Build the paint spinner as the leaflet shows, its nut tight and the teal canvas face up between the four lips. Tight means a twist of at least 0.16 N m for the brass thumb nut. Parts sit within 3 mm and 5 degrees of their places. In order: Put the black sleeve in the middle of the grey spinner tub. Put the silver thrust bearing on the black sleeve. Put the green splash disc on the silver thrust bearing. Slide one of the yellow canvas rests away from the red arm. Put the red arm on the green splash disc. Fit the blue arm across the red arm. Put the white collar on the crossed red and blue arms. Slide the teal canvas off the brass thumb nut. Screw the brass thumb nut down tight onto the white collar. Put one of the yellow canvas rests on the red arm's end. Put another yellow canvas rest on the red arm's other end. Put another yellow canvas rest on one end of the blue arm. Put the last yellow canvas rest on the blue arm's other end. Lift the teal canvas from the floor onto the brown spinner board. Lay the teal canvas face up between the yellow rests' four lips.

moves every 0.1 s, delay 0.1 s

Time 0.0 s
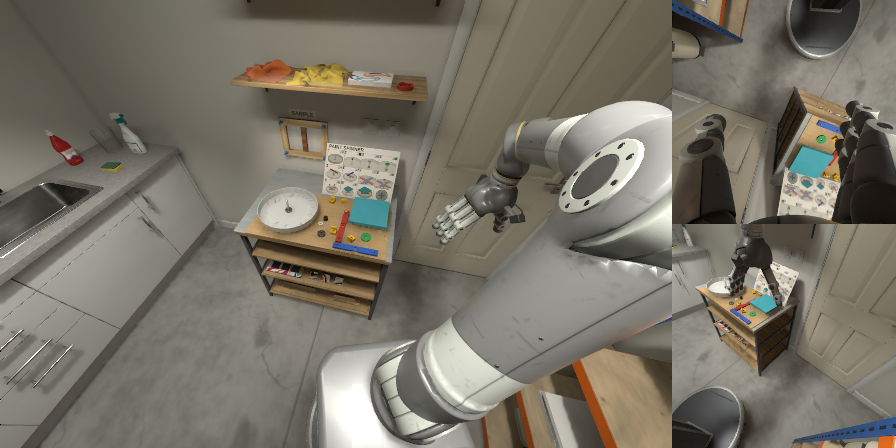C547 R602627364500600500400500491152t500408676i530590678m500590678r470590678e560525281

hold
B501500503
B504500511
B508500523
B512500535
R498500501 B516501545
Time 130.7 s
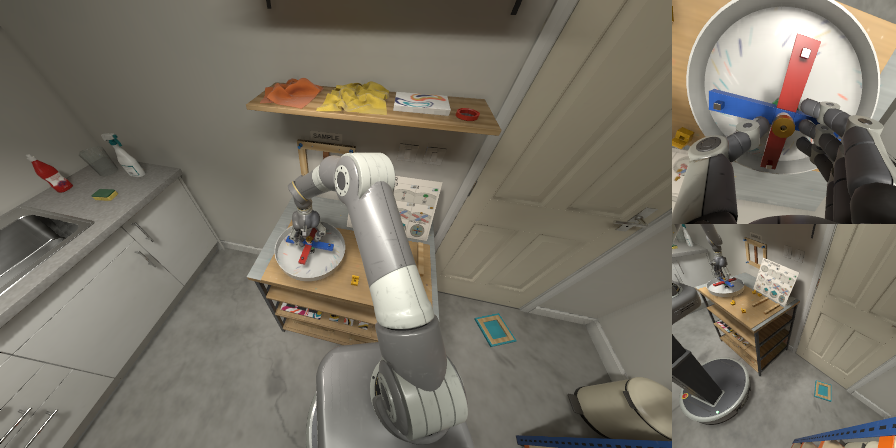C547 R470697411500600500400500491039t500468675i530530678m500531678r470530678e515568346

R500500500500446500500
R500500500500447500500
R500500500500448500500
R500501499500448500500
R501501500500448500500
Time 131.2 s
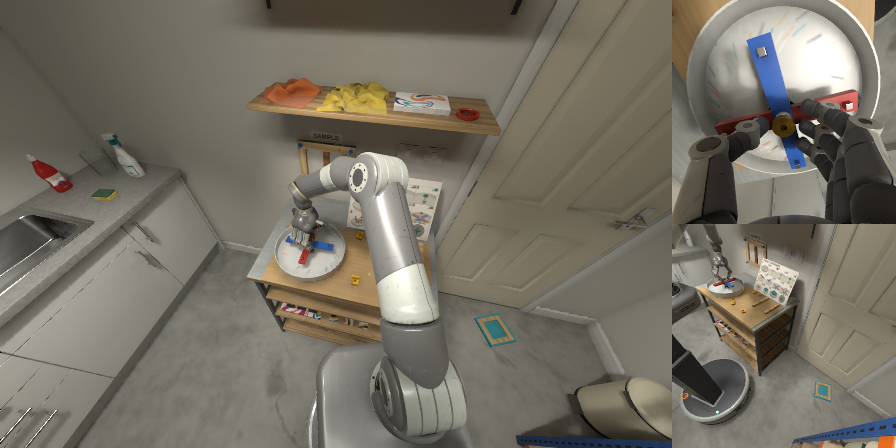C547 R470697411500600500456500410039t500468675i530530678m500531678r470530678e522571349

R501500500500449500500
R500500500500457500500
R500500500500469500500
R500500500500482500500
hold
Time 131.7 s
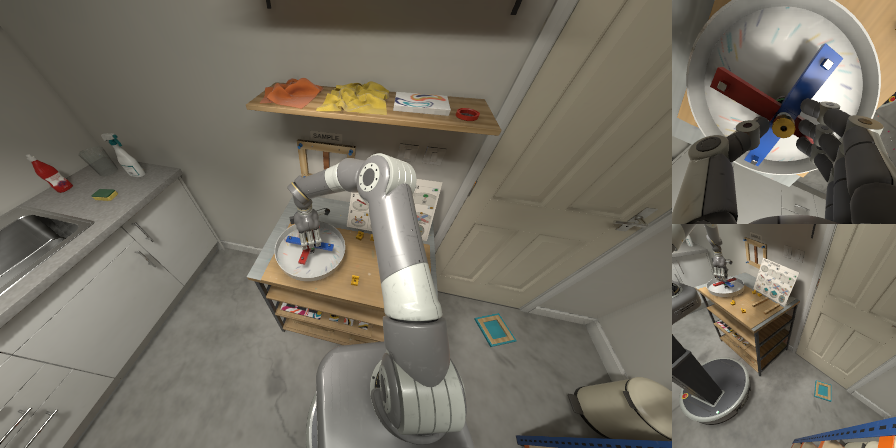C547 R470697411500600500533500406039t500468675i530530678m500531678r470530678e528574352

R500500500500499500500
hold
hold
Rt500508500i500492500m500491500r500491500
Rt500511500i500489500m500488500r500488500
Rt500504500i500497500m500497500r500498500
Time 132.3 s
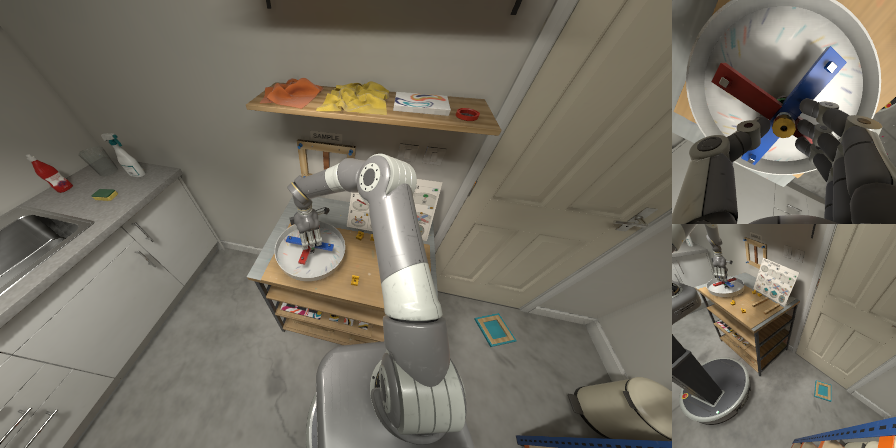C547 R470697411500600500536500407033t500471676i530527678m500527678r470526678e528574352

Rt500502499i500501499m500500499r500500499
Rt500505498i500501499m500497498r500501499
Rt500508497i500498499m500495498r500497499
R501500499500506500500
R501499499500515500500t500508498i500497500m500494499r500497500
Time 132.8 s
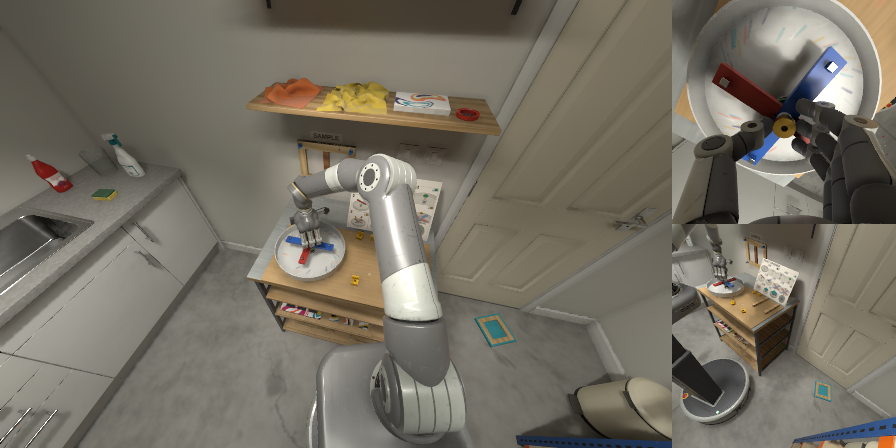C547 R470697411500600500535500406028t500474675i530523677m500525678r470522677e528574352

R500499499500528500500
R500499499500543500500i500498500r500498500
R500500499500551500500t500508498i500498500m500493499
R500500499500552500500r500498500
R499499498500552500500t500508498m500492498
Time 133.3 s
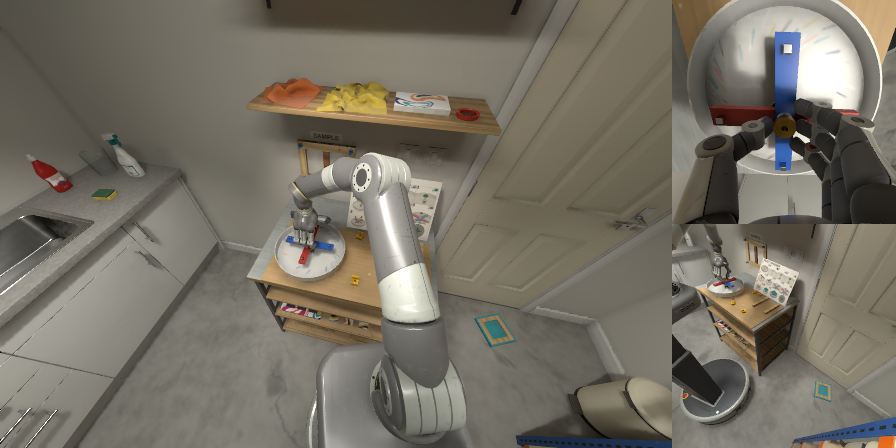C547 R470697411500600500465500406027t500475675i530520677m500525678r470519677e524572350

R499500499500553500500i500499500
R499500499500554500500t500509498i500499500m500492498
R499500499500554500500r500499500
R499500500500554500500t500509497i500499500
R498500500500554500500
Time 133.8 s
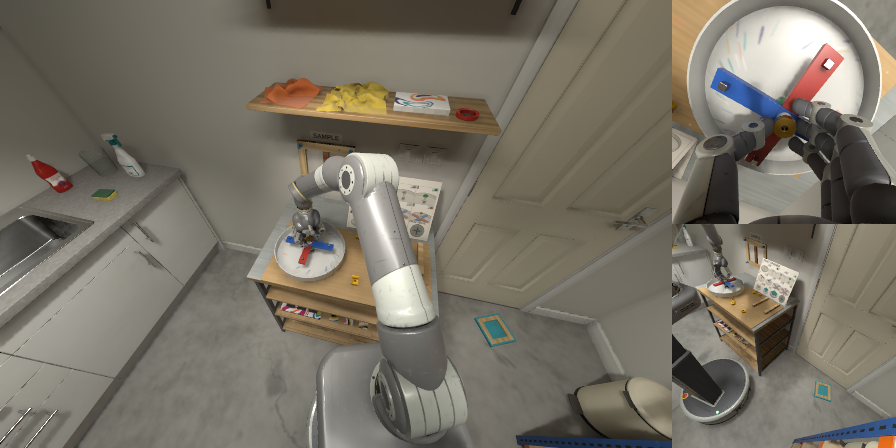C547 R470697411500600500402500481027t500475676i530519677m500525679r470518677e517569347

R498500500500554500500m500491498
R498500500500554500500
R498500501500554500500
R499500501500553500500
R499500501500553500500
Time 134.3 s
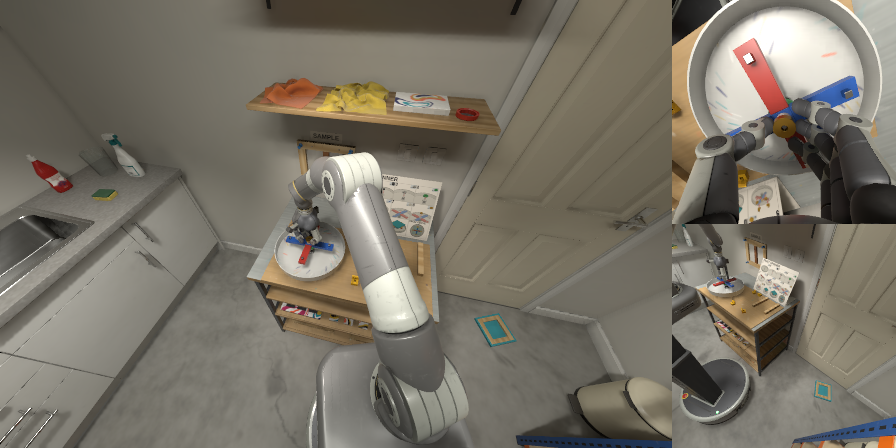C547 R470697411500600500434500575027t500474676i530519677m500525679r470517677e508567343

R499500501500554499500
R500500501501554499500
R500500501501554500500
R500500502500553500500
R500500502500553500500
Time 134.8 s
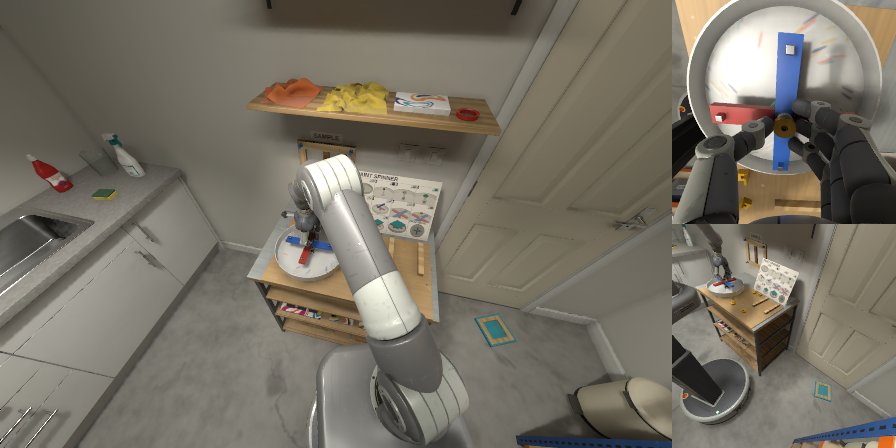C547 R470697411500600500531500595027t500475676i530518677m500525679r470517677e499567339

R501500501500554500500
R501500501501554500500
R501500501500554499500
R501500500500554499500
R501500500500553500500
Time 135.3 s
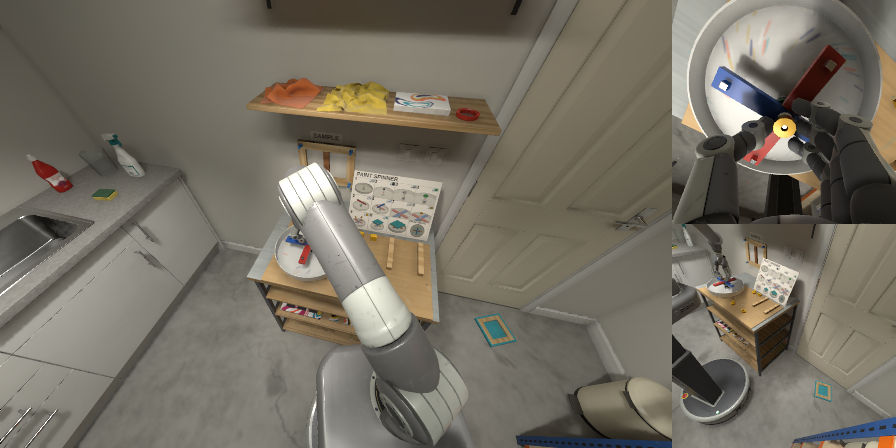C547 R470697411500600500598500522027t500475676i530518677m500525679r470517677e489569334

R502500500500553500500
R502501500500554500500
R501500500500554499500
R501500499500553499500
R501500499500553500500
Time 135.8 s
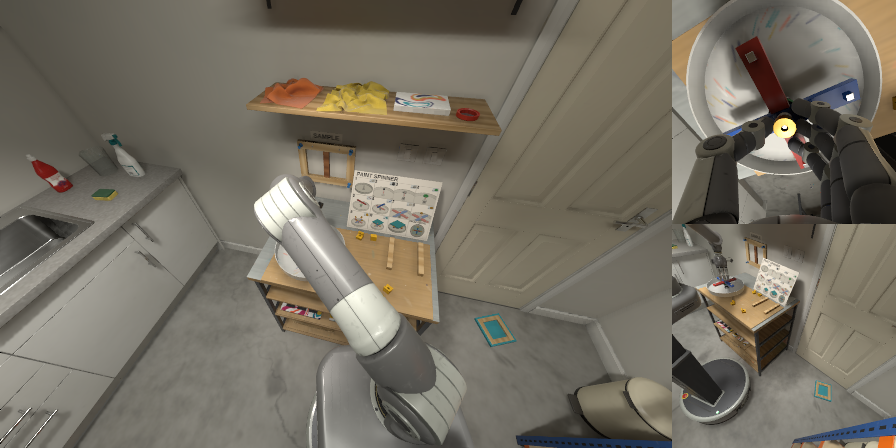C547 R470697411500600500569499428027t500475676i530518677m500525679r470517677e478574329

R501500499501545500500
R501500499500532500500
R501500499500519500500
R501500499500508500500
hold
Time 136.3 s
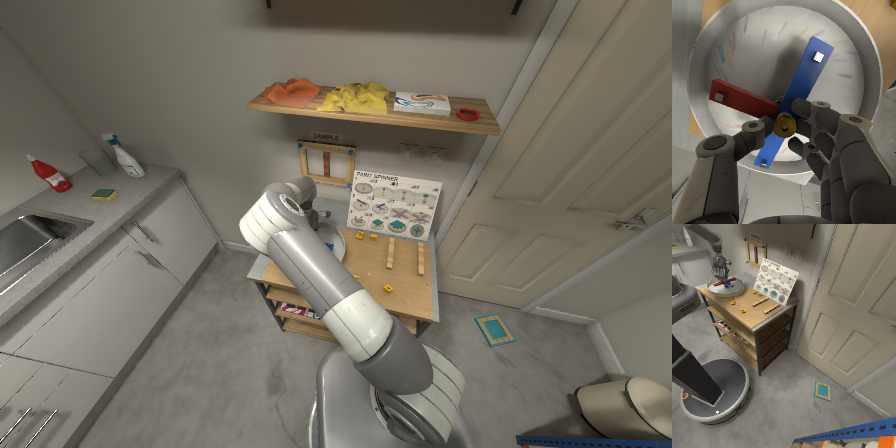C547 R470697411500600500512500401027t500475676i530518677m500525679r470517677e471579325

hold
R500499500500500500500
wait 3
Rt500506499m500494499
Rt500501500m500499500
Rt500499500i500501500m500501500r500501500
R500500499t500497500i500503500m500502500r500503500
Rt500496499i500505500m500504499r500505500
Rt500494499i500508500m500506499r500510500
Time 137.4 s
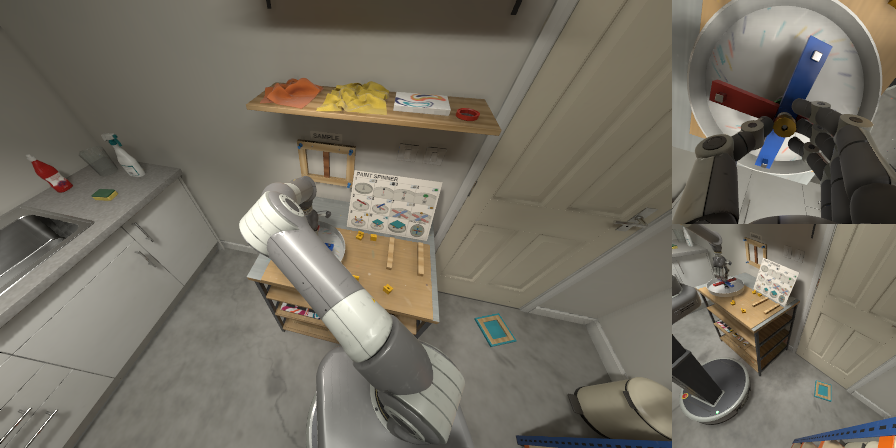C547 R470697411500600500512500401031t500473676i530519677m500527679r470518677e471579325

Rt500494500i500508501m500504499r500510501
Rt500497500i500507501m500502500
hold
Rm500499499r500502500
R501500500500496500500m500499499
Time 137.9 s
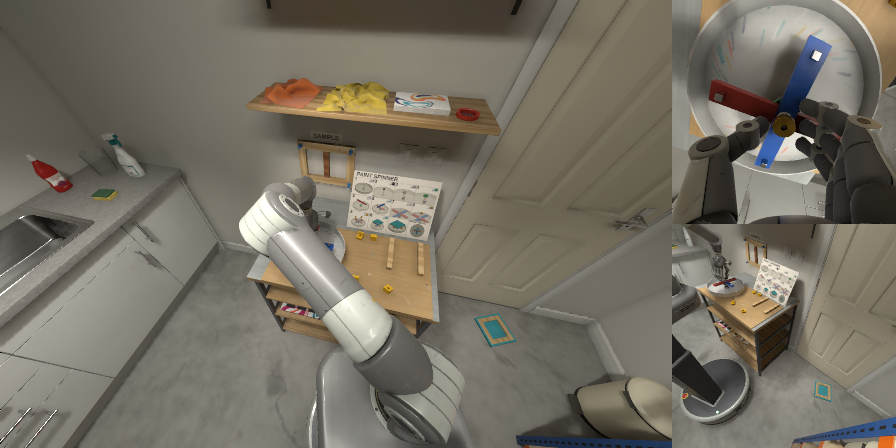C547 R470697411500600500512500401041t500467676i530529678m500532679r470529678e471579325

R501500499500487500500r500501500
R501500499500476500500
R501500500500462500500
R500500500500452500500
R500500501500448500500
